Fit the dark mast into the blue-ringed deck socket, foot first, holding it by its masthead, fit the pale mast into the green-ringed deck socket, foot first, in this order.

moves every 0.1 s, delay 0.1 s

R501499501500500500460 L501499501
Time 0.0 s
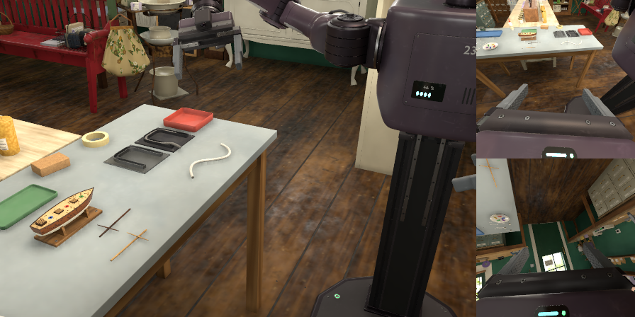C528 R486569461504553416598482493110e530560576 L594595408433555550562505578110e712569404

R496505500501502497460
R488513497504506491460
R479523495506511485500 L501500500
R471531494508516480460
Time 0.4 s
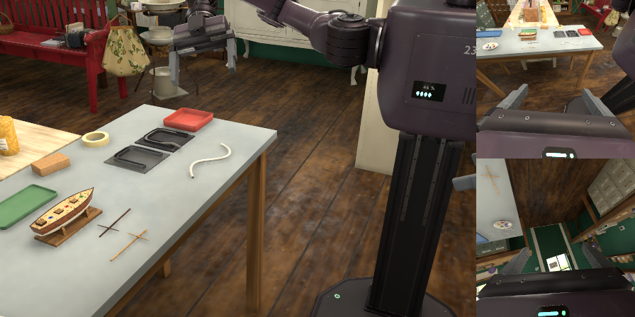C528 R482573460504556417595473486100e528559575 L594595408433555550562505578110e712569404

R468534494510519477460
R469534494510520477460
R471533494509520478460
R472531494509521479460
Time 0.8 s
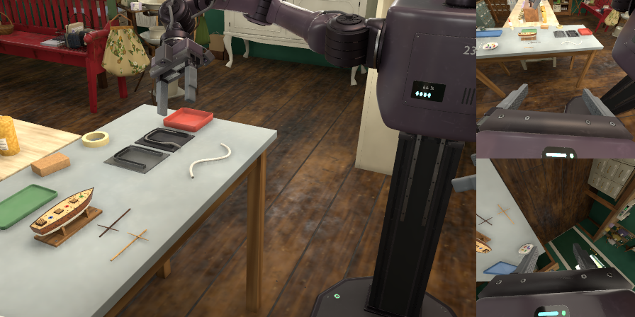C528 R468588457503566425573447457070e518556567 L594595408433555550562505578110e712569404

R473531495510522480460
R474530495510522481472
R475529495509523481500
R476528496509524482500
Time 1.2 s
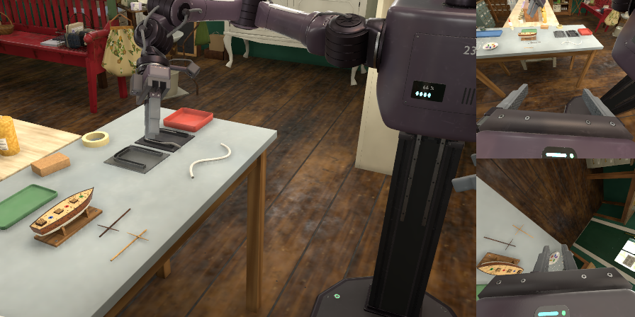C528 R454604454502576435529437428024e505557554 L594595408433555550562505578110e712569404

R477527496509524483500
R478526496509525483500
R480525497509526484500
R481524497509526485500
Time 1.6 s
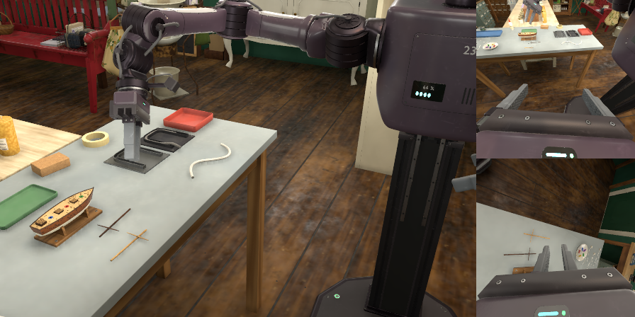C528 R444616452501584445482446417024e497561542 L594595408433555550562505578110e712569404

R482523497509526486500
R484522498509526487500
R485522498509527488500
R485521498509528489500
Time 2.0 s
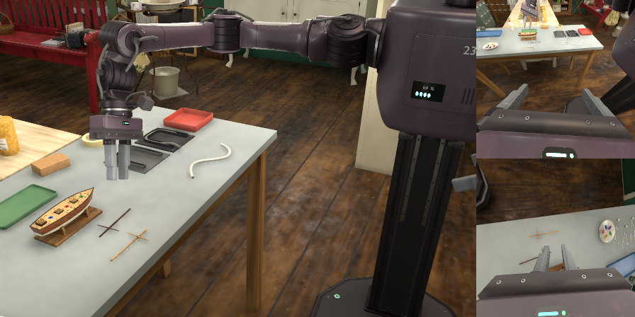C528 R437626451500590455445463425024e493566532 L594595408433555550562505578110e712569404

R487520498508528489500
R488519499508528490500e495505466
R489518499508529491500e497501467
R491516499508529492500e497497466
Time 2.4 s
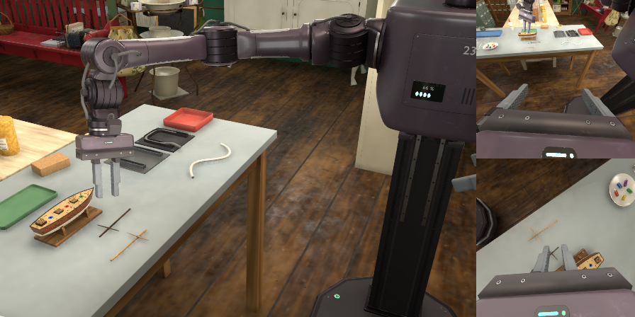C528 R430635450499594467413483453024e490570518 L594595408433555550562505578110e712569404

R492516500508529493500e500497466
R492515501508530494500e501495464
R494515501508530495500e503496462
R495513501508530496500e507499458
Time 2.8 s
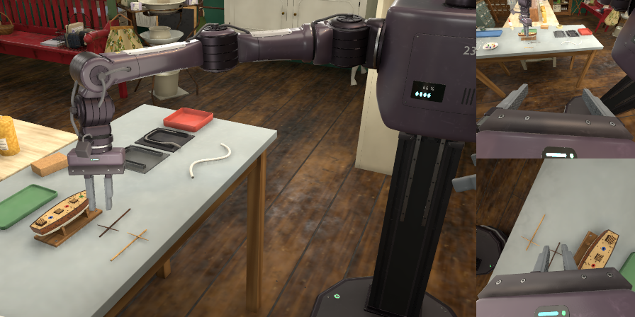C528 R426643450498598480400497495024e490569504 L594595408433555550562505578110e712569404

R497512501507527497500e510502455
R498509501506522498500e513505453
R500507501504516499500e513507464
R500506500502509500500e507506482
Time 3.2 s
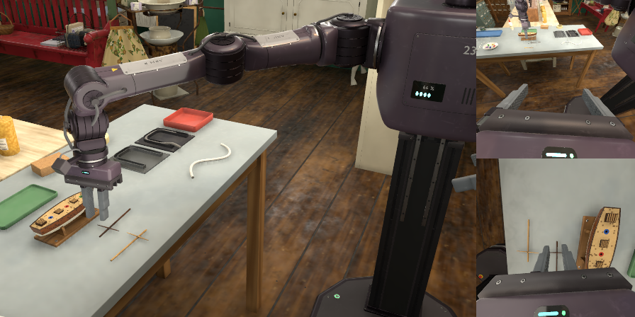C528 R424649450497599490405501532024e493569486 L594595408433555550562505578110e712569404

R501506502501504500500e502503495
R502505503e500502500
R503503502e500501502
hold
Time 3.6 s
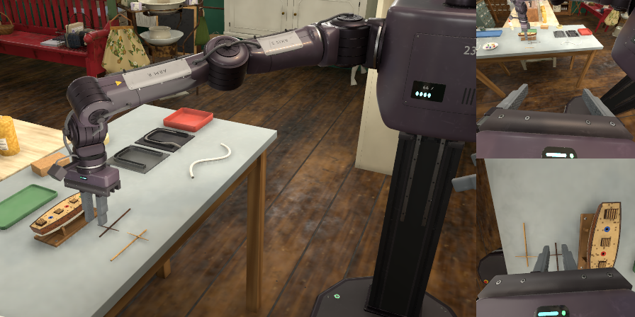C528 R423651450497600492408500538024e495570482 L594595408433555550562505578110e712569404

hold
hold
hold
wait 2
R504503504e498501506
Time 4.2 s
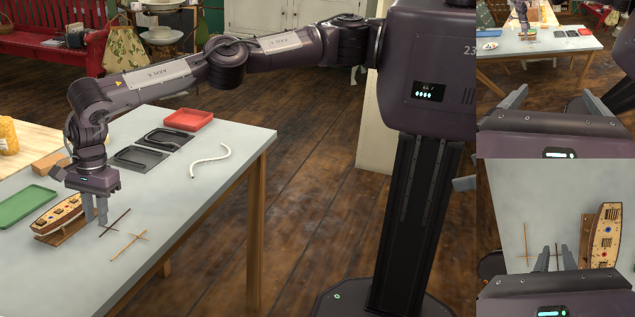C528 R423651450497600492407500538024e495570483 L594595408433555550562505578110e712569404

R505509506e496501513
R505514508e495502516
R505516508e496504513
R505515506e499507506
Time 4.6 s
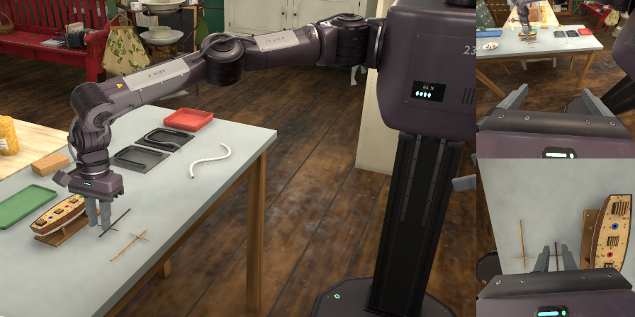C528 R424657453497600492408500538024e493570488 L594595408433555550562505578110e712569404

R504511503e501507499
R503507501e502506495
R502503501e502504495
Re502503496
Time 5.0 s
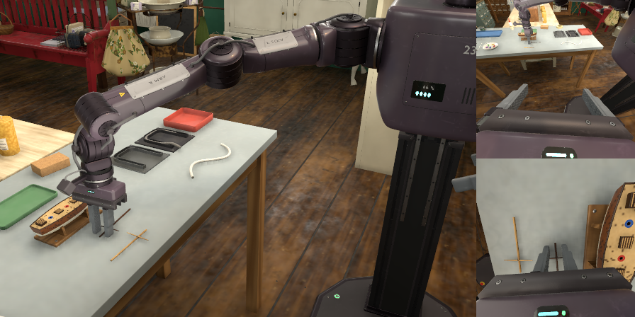C528 R424662453497600492407500538024e492573490 L594595408433555550562505578110e712569404

hold
R503500501
hold
R503500501501500500476
hold
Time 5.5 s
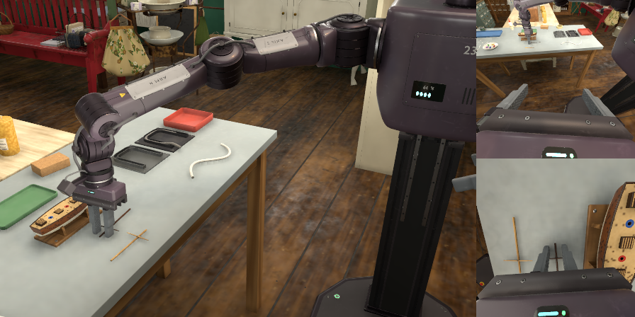C528 R424662453497600492407500538024e492573490 L594595408433555550562505578110e712569404

hold
hold
hold
hold
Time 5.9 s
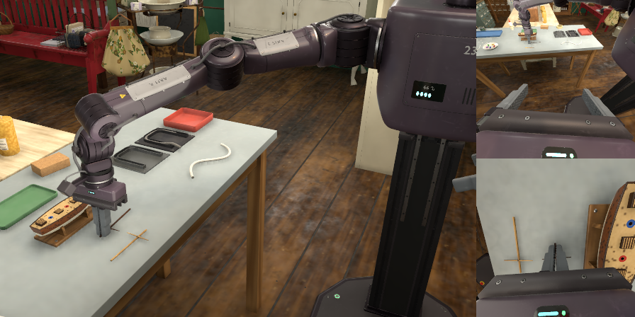C528 R425662453497600492407500538003e493573489 L594595408433555550562505578110e712569404

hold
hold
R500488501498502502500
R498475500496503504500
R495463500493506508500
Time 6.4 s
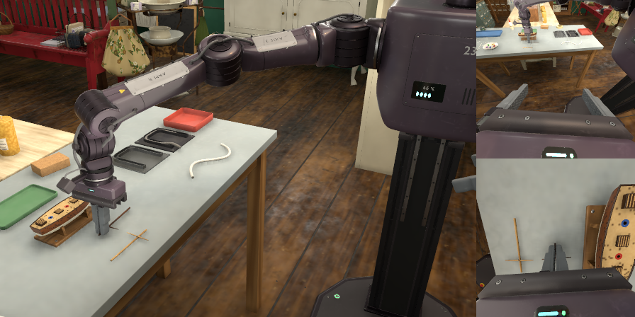C528 R423657453494599490408498540003e491570497 L594595408433555550562505578110e712569404

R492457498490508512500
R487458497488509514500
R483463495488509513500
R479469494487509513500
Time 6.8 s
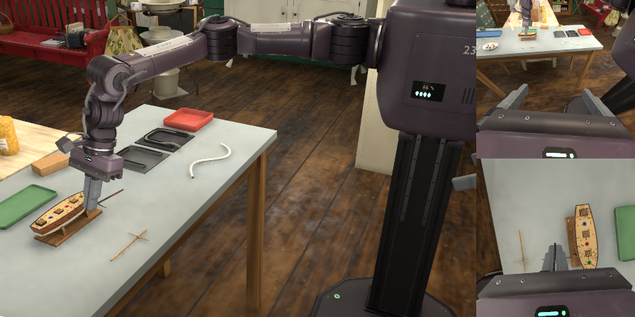C528 R419641453475594478415490552003e490566515 L594595408433555550562505578110e712569404

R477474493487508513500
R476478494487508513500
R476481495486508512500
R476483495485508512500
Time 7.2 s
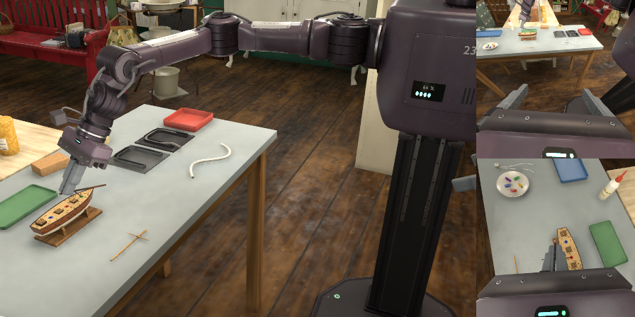C528 R408631449454582466425485564003e491566526 L594595408433555550562505578110e712569404

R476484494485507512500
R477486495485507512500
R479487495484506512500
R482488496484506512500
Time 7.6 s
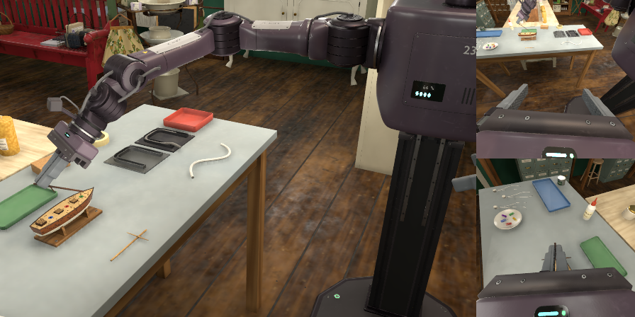C528 R397625447437563455435489575003e493566531 L594595408433555550562505578110e712569404

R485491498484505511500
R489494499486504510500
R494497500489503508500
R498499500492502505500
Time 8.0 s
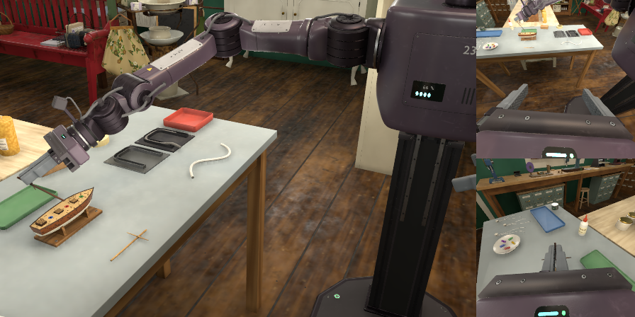C528 R390622446425542449442497581003e493567533 L594595408433555550562505578110e712569404

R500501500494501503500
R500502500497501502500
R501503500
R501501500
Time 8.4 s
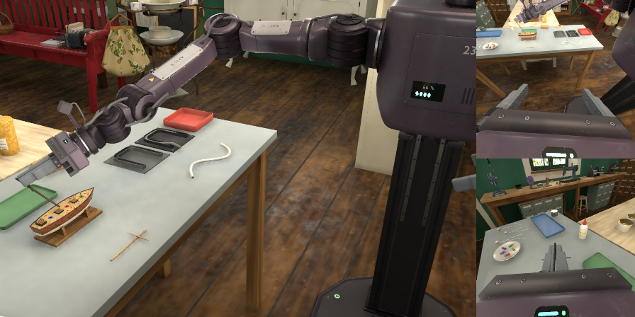C528 R389623446423535447444500583003e493568532 L594595408433555550562505578110e712569404

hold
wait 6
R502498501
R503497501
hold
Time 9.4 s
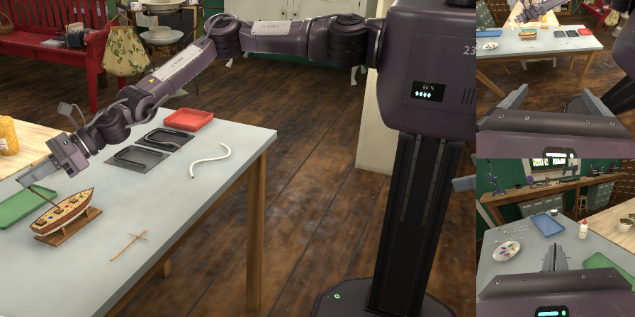C528 R389623446423535447444500583003e493568532 L594595408433555550562505578110e712569404

hold
R501498501
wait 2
R502501501499500502500
R502504501498500504500
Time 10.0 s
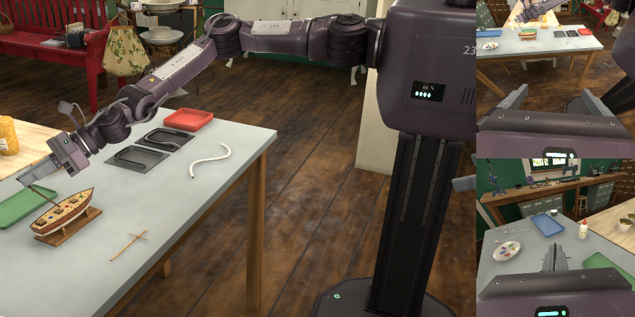C528 R389622446422535447444500583003e493568533 L594595408433555550562505578110e712569404

R503502501496500506500
R503496501494500508500
R504495502495500507500
R504496501496499505500
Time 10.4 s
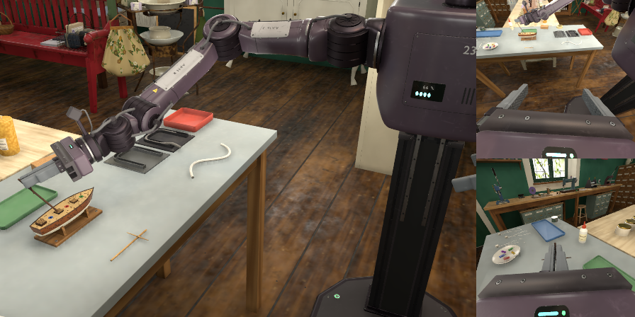C528 R390623446419523445444500583003e493569532 L594595408433555550562505578110e712569404

R503497501498500503500
hold
hold
hold
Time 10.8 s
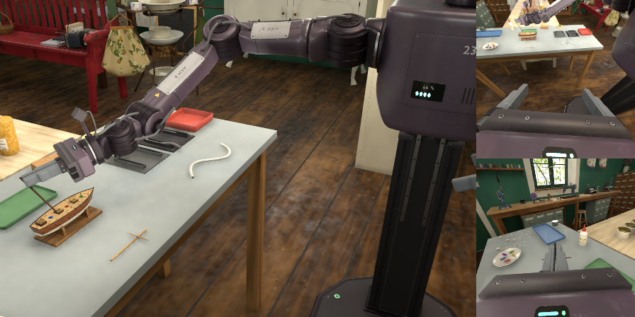C528 R391623446419520445444500583003e493569532 L594595408433555550562505578110e712569404

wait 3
R496502499
R492505496
R493505496
R497503498
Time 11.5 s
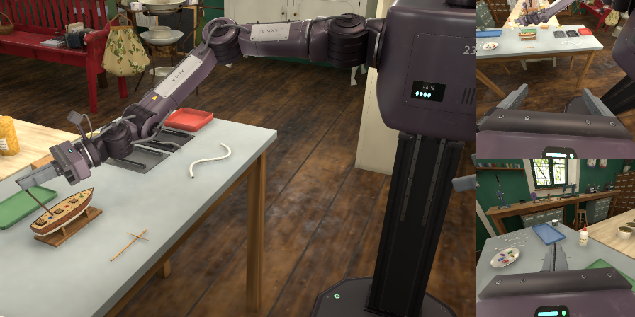C528 R388625445419520445444500583003e492571529 L594595408433555550562505578110e712569404

R500500500
R501500501
R502499502500500501500
R503499502499500503500
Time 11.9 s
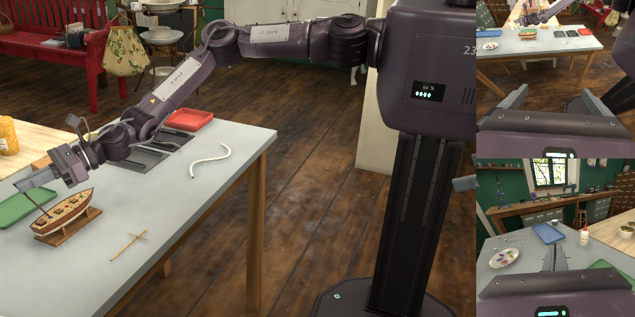C528 R387625445419520445444500583003e492571527 L594595408433555550562505578110e712569404

R507498505495500508500
R511497508492500512500
R513497509491500513500
R513498509492500513500
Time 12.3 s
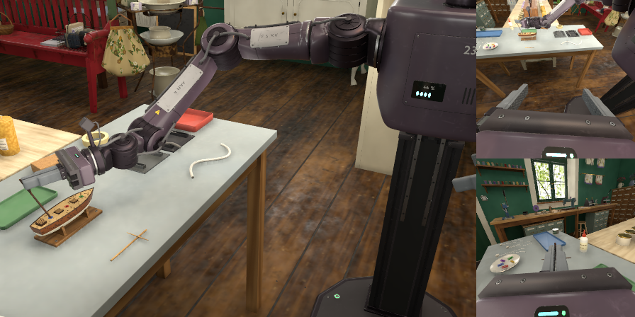C528 R391624447417500444444500583003e492575525 L594595408433555550562505578110e712569404

R514499509492500513500
R514500510492500512500
R512501508493500510500
R510502506495500508500
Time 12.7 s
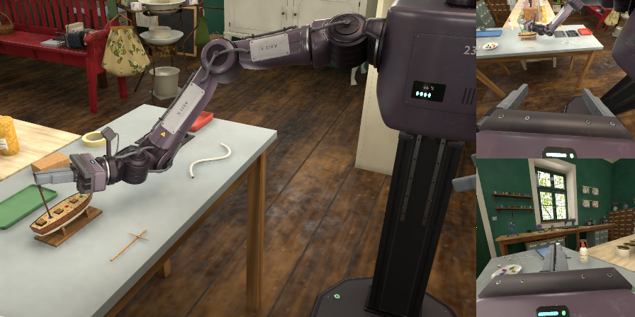C528 R396623450419480445444500583003e492581521 L594595408433555550562505578110e712569404

R506501504497500505500
R503499502
hold
hold
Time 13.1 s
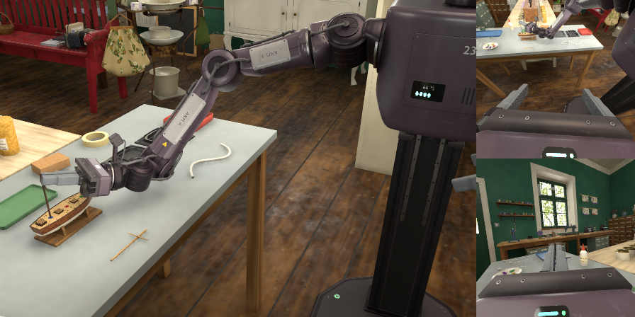C528 R397624451420473446444500583003e493586518 L594595408433555550562505578110e712569404

hold
R501500501501500499500
R501502501502500499500
R502503501502500498500
R502504501
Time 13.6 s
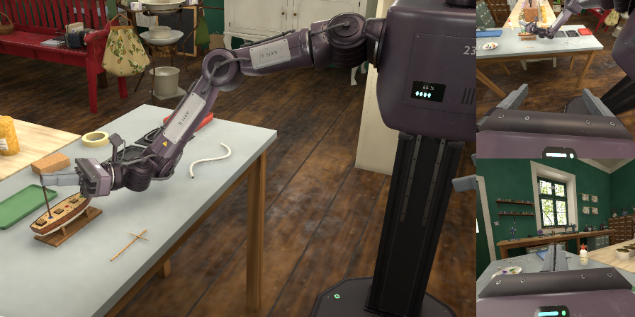C528 R397625451420475445444500583003e493585518 L594595408433555550562505578110e712569404

R501503501501500499500
hold
hold
R501500500501500500521
hold
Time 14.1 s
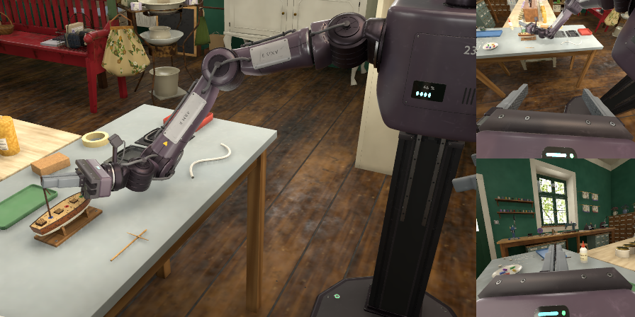C528 R397626451420477445443500582003e493585518 L594595408433555550562505578110e712569404

hold
R501499501
hold
hold
R502498500
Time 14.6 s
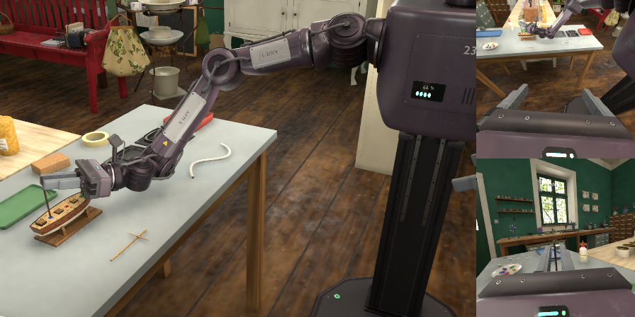C528 R397626452420477445444499583024e493585518 L594595408433555550562505578110e712569404

hold
hold
hold
hold
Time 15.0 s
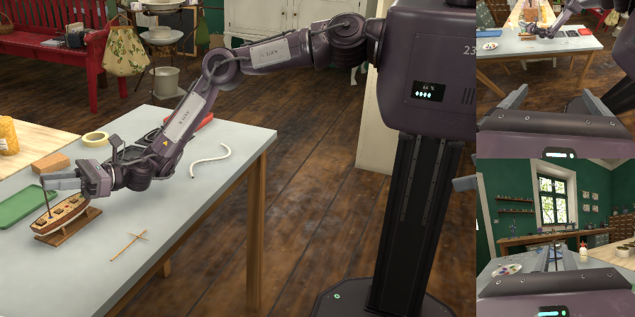C528 R397626452420477445444499583024e493585518 L594595408433555550562505578110e712569404

R509494504502501501500
R516490507506501503500
R516491508515501507500
R515496505524501510500
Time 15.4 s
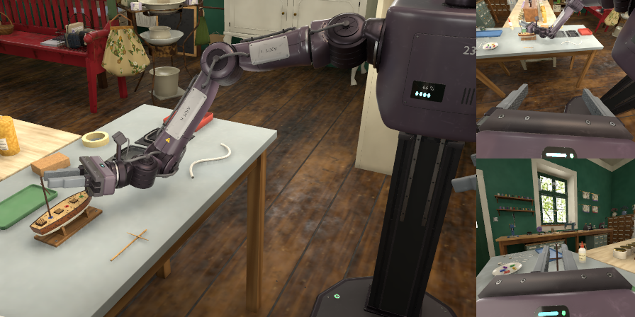C528 R400624453420478445444495583024e492581522 L594595408433555550562505578110e712569404

R514499501528501512500
R514502500528500513500
R515504500528499514500
R516504499528498514500
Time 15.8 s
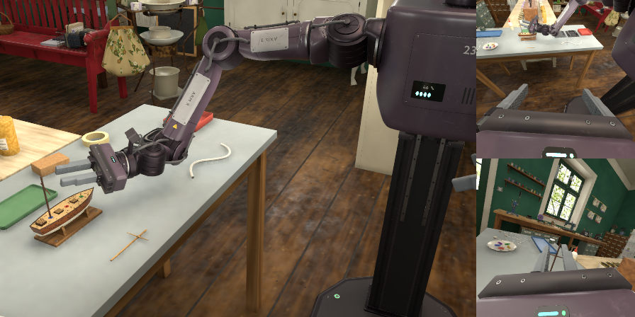C528 R406624454422488439450454573024e493574530 L594595408433555550562505578110e712569404

R516505499528497514500
R516506499528497515500
R516507498527496516500
R516508497526495516500
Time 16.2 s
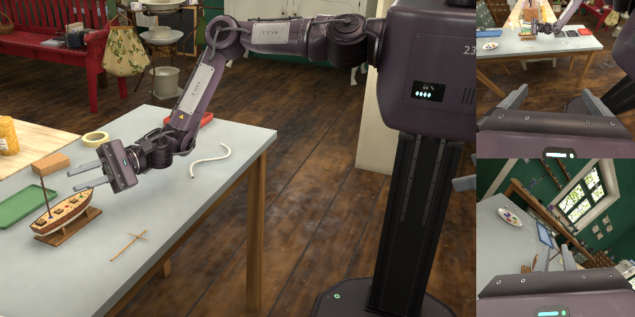C528 R414628453426500433464415539024e495569537 L594595408433555550562505578110e712569404

R516508497526494516500
R517508497526493516500
R517508497526493516500
R518509497525492517500
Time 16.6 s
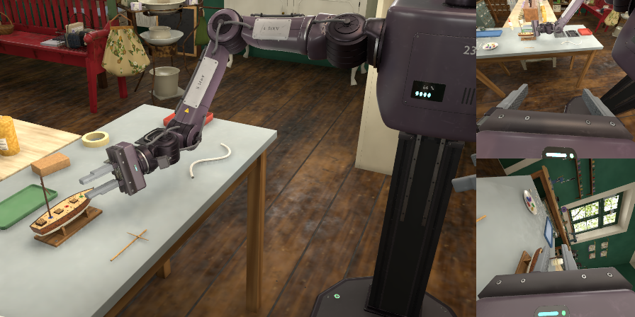C528 R420632451431511428485401499024e497566541 L594595408433555550562505578110e712569404

R518508498524491517500e504498508 Le498500499
R517509498524490517500
R517508497524489518500
R517509498524489518500
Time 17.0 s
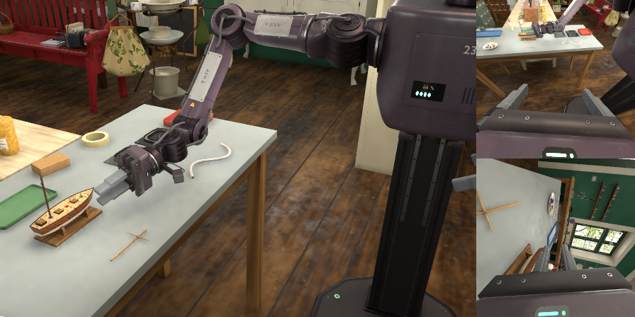C528 R427635450436520426509406467024e498565544 L594595408433555550562505578110e712569404

R516508498522488517500
R516508497522487517500
R516508498522486518500
R515508498521485518500
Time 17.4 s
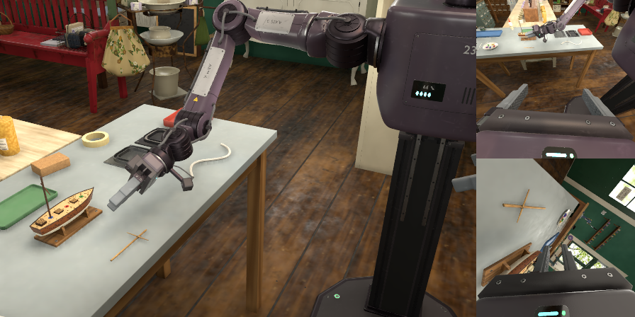C528 R434640448444533424544434440024e499562546 L594595408433555550562505578110e712569404

R514509498520485518500
R513509498520484518500
R511509498519483518500
R510510498518483518500
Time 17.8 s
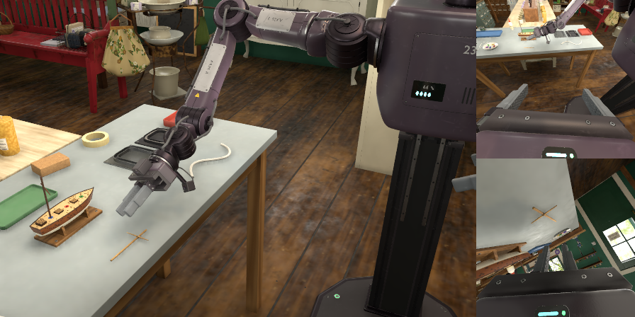C528 R439644448451541423569465437024e500561547 L594595408433555550562505578110e712569404

R508509498515485516500
R506508498512487512500
R503509497507492507500
R502510497503497503500
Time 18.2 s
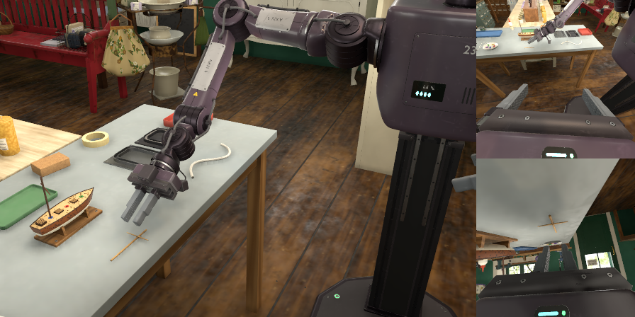C528 R442649446459549423588499452024e499561545 L594595408433555550562505578110e712569404

R502508498
R501503499
R501500500
hold
